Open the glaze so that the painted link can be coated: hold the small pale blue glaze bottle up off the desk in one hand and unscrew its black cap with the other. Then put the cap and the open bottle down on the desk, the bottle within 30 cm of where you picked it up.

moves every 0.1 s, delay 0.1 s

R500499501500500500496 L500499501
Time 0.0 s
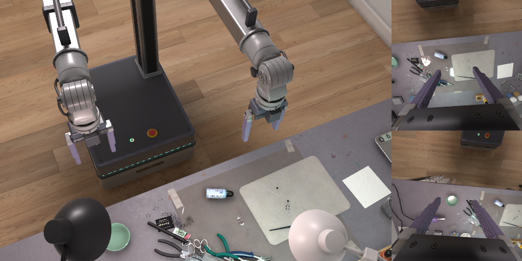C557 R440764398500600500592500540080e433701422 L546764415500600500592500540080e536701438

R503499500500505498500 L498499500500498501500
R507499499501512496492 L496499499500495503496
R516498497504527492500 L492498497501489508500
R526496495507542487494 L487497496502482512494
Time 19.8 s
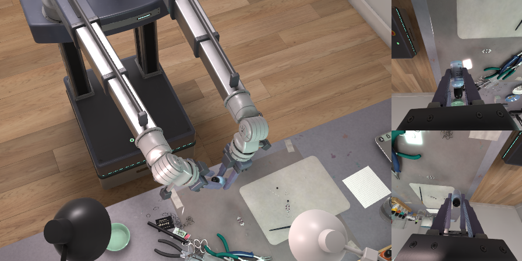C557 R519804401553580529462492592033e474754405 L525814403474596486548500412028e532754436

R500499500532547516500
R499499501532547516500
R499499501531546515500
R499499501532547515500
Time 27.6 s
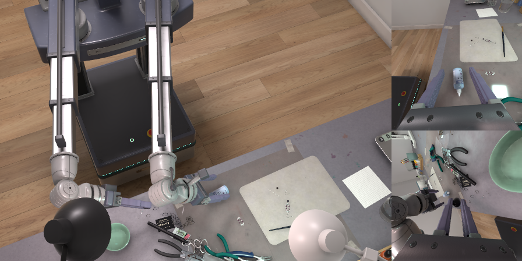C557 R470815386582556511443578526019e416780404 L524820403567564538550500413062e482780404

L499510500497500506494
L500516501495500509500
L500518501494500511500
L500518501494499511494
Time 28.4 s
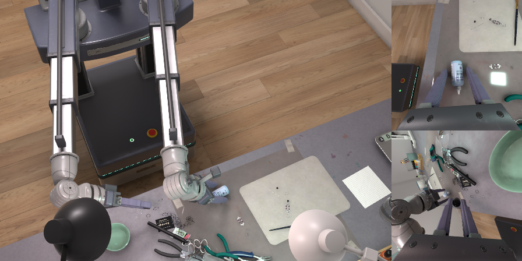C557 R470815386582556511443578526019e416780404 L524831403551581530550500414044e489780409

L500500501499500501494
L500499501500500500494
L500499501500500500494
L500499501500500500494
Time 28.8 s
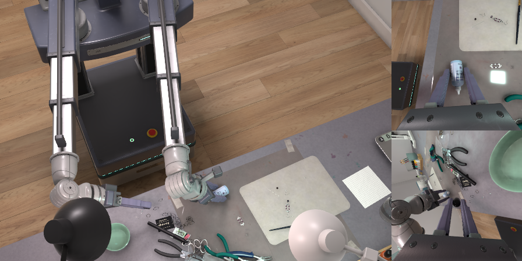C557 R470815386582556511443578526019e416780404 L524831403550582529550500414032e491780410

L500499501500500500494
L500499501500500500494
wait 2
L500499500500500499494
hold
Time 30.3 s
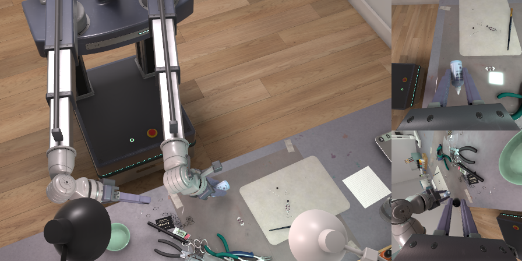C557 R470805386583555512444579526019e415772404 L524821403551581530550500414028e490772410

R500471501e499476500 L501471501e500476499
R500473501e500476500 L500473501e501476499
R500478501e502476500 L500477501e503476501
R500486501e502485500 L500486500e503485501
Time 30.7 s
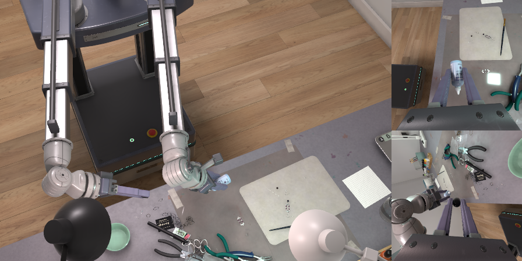C557 R470795386583555512444579526019e415762403 L524812403551581529550500414028e490762410

L501494500500500501500
hold
L500500501
hold
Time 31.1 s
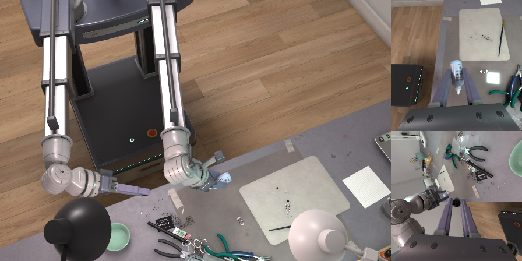C557 R470794386582556511443578526019e416758404 L524810403550582529550500414028e490758410

hold
R504504502499499503506 L501504502496500503506
R509511505499497507500 L502510503491499507500
R517520508497493512500 L504518506484496512500
R523527511496491517500 L505521507477493517500
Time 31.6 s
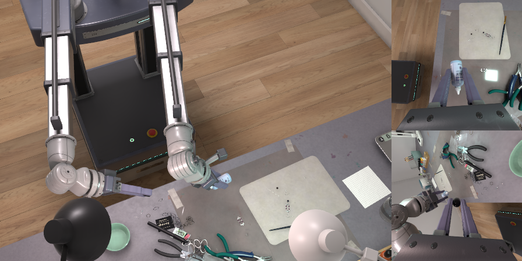C557 R472796387578561513438575524019e418758404 L524812404545586523551496414028e492758413

R526530512494489520500 L505520507473490520500
R526529513494489520500 L505513507471488521500
R525526512493488520500 L505504507471486520500
R526524512493488520500 L505496508471484520500
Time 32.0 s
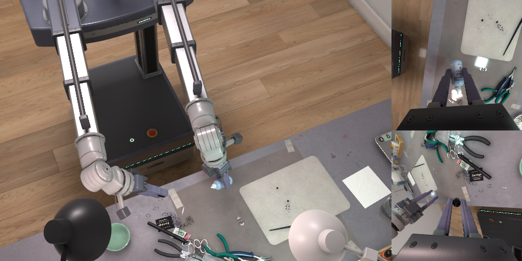C557 R482808391558580517419558507019e436758404 L526820406520598493566481427028e506758432

R526522512492487520500 L505488507471482521500
R526519512492487520500 L505479507470481521500
R527516513491487519500 L505471507470480521500
R527512513490487519500 L505464507470479521500
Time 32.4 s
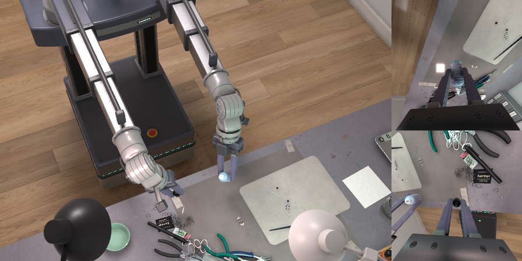C557 R493817396531594515407533486019e459758409 L528814409501590455587477456028e518758457

R526509513489487518500 L505458507471478522500
R525506512489487517500 L504455507472479521500
R520502509491489514500 L503462506478483517500
R513500506494493509500 L502473504486489511500
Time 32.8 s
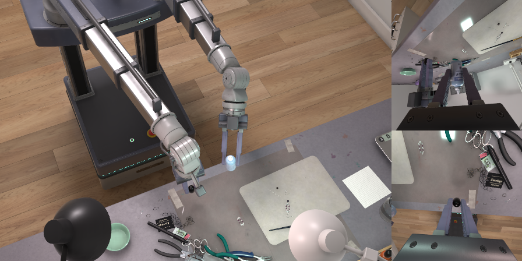C557 R503821402506600503406507466019e483758419 L530799412497564424599493490028e522758480

R506499503497497504500 L501485501493494506500
R502499502499499501500 L500494500497498502500
hold
hold
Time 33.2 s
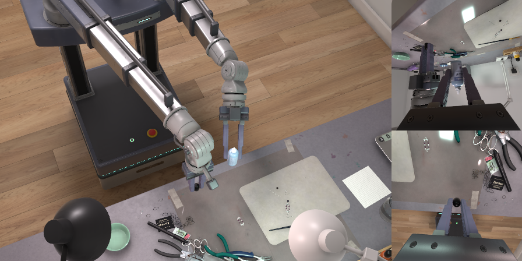C557 R506821403500600499408500462019e490758423 L531794412498557418600500498028e521758486

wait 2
R500499500
R499499499 L499499500
hold
L499499500
hold
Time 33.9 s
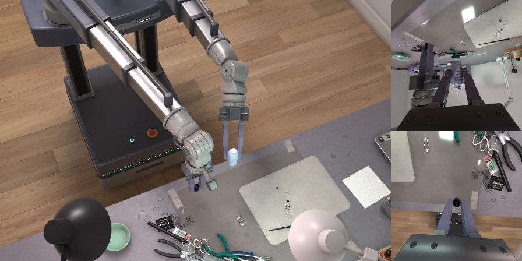C557 R505821402500600500408500462019e490758423 L531794412498557418600500498028e521758486

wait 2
R500501501 L499501500
R500508501e501509499 L499508500e500509500
R500517500e501518499 L500517500e500518500
R500523500e501523499 L500523501e501523500
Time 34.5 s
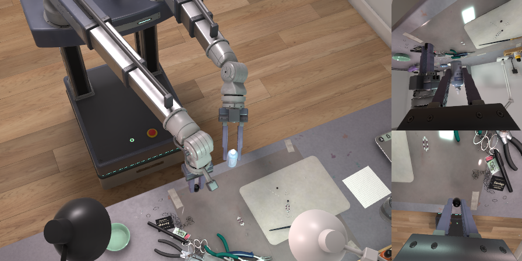C557 R505823402500600499408500462019e490759423 L531796412498557418600500498028e521759486

R500524500e501525499 L500524501e500525500
R499520501e500521499 L499520501e500521500
R499512501e500513499 L500512500e500513500
hold
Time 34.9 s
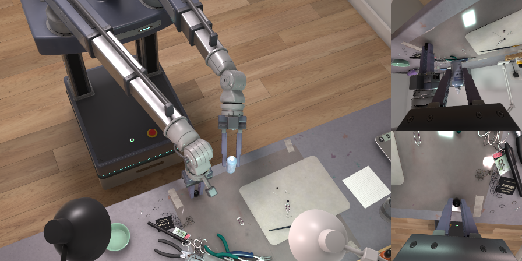C557 R505832402500600500408500462019e490769423 L531805412498557418600500498028e521769486

R500498500
hold
L499499501
hold
R499499500500500500521
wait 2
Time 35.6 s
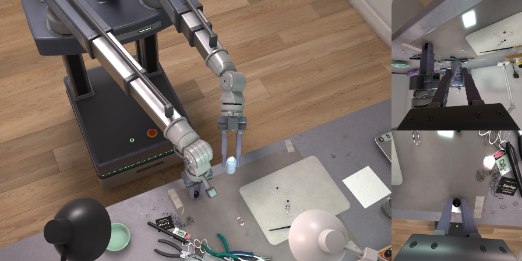C557 R505833402500600500408500462019e490770423 L531806412498557418600500498028e521770486

R500499501
hold
hold
hold
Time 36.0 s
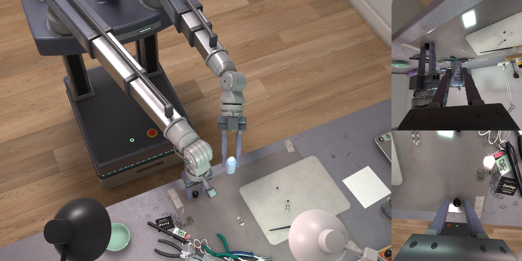C557 R505833402500600500408500462040e490770423 L531806412498557418600500498028e521770486

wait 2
R500498500496500499500
R499498501491500497506
R498495504483500493500
R497489506477500491512
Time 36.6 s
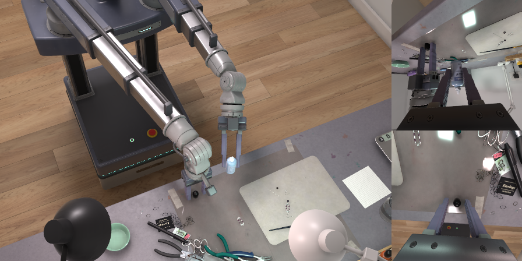C557 R506833402502600494408500462040e489770426 L531806412498557418600500498028e521770486

R496483509473500490500
R493476510472500490515
R483470507472500489500
R473465504472500489500
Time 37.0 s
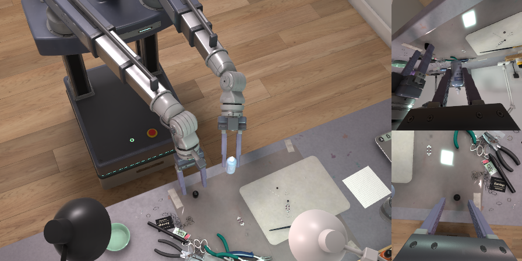C557 R504827405515591462408500462059e478770448 L531806412498557418600500498028e521770486

R464461500473500490500 L500499501
R463458497474500491500
R473453499474500490500
R486451502474500490500 L499500501
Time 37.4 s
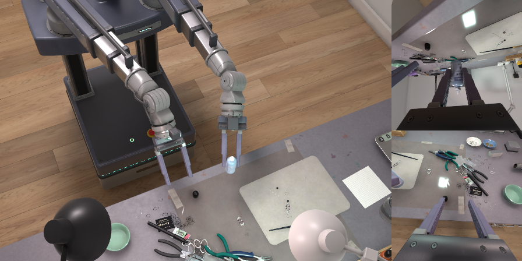C557 R491813405528568432408500462059e459770467 L531806412498557418600500498028e521770486

R496460503480500493500
R500472501487500495500
R501486500494500497500 L500499500500500500500
R501494500
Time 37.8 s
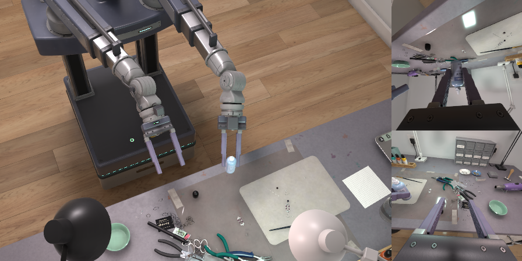C557 R488798406534544417408500462059e451770478 L531806412498557418600500498028e521770486

hold
hold
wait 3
R500499500 L501499501
hold
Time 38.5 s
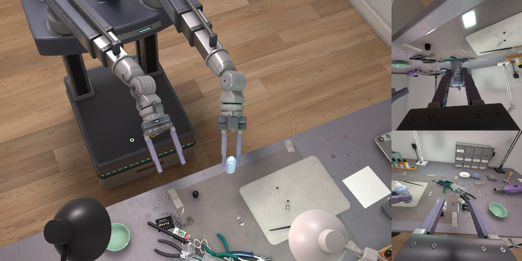C557 R488796406535542416408500462059e451770478 L531806412498557418600500498028e521770486

hold
hold
R500500500 L500500500
R500504500e500505500 L500504500e500505500
R500512500e500513500 L500511500e500513500
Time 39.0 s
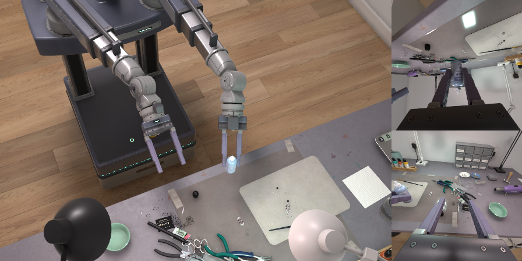C557 R488797406535542416408500462059e451770478 L531806413498557418600500498028e521770486

R500520500e500520500 L499520500e500520499
R500527500e500524499 L500527500e500524498
R500530500e501525498 L500530500e500525497
R499528500499500500500e500524499 L500529500e500524498
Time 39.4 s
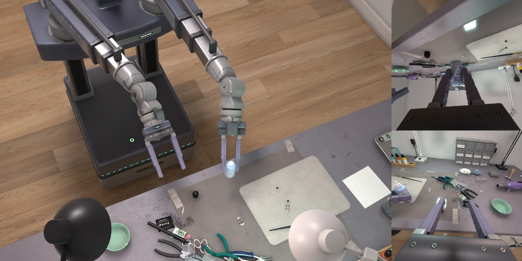C557 R488805406535543417408500462059e451777478 L531814412498558418600500498028e521777486

R499526501e500524500 L499527500e500524499
R499526501e500524500 L499526500e500524500
R500523500e500524500 L500523501e500524501
R500517500e499521501 L500516501e500521503
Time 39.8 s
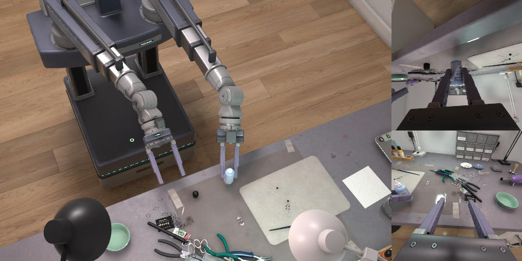C557 R488816406534544417408500462059e451787478 L531825412498558419600500498028e521787486

L500508501
L500501500
hold
hold
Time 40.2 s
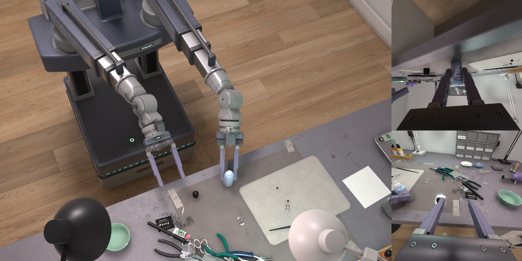C557 R488819406535542416408500462059e451792478 L531828413498557418600500498028e521792486

hold
L499499500500500500517
hold
hold
hold
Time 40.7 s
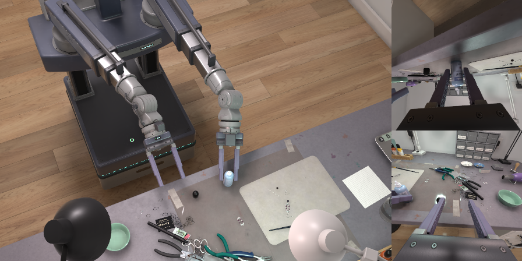C557 R488819406535542416408500462059e451792478 L531828412498557418600500498038e521792486

hold
hold
L500498502499500500512
L501495506497500500500
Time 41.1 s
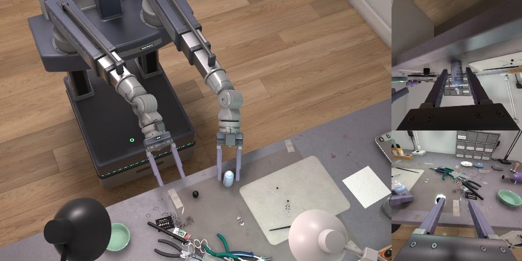C557 R488819406535542416408500462059e451792478 L531828412498557418600500498049e521792486

L501490513495500501516
L501481525490500501500
L502473535486500501500
L502468540484500501500
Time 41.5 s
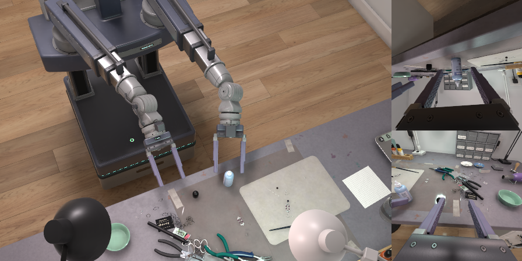C557 R488819406535542416408500462059e451792478 L531823419498549413600500498070e521792493

L502468538484500501500
L501475528488500500500
L500484518492500500500
L501492507
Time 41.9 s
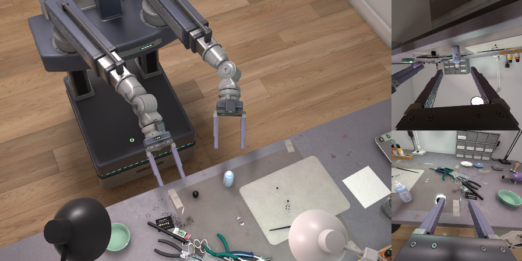C557 R488819406535542416408500462059e451792478 L531813433498532405600500498070e519792512

hold
hold
hold
hold
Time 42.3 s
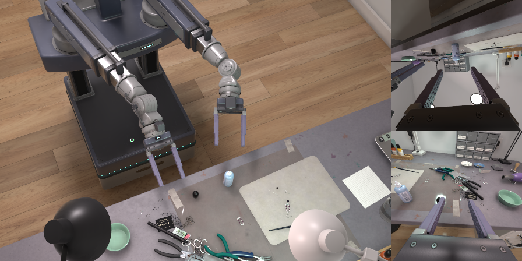C557 R488819406535542416408500462059e451792478 L532811434498530405600500498070e519792514

hold
hold
hold
hold
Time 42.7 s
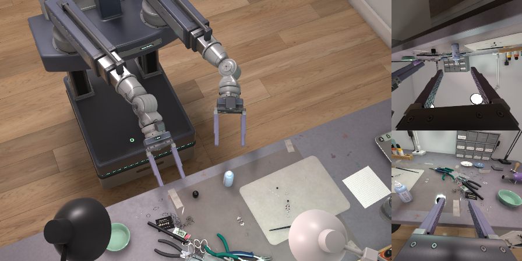C557 R488819406535542416408500462059e451792478 L531811434498530405600500498070e519792514

hold
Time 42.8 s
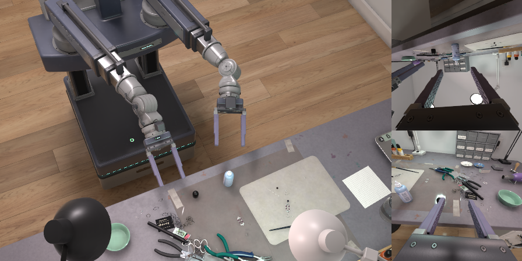C557 R488819406535542416408500462059e451792478 L531811434498530405600500498070e519792514

hold
hold
hold
hold
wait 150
done
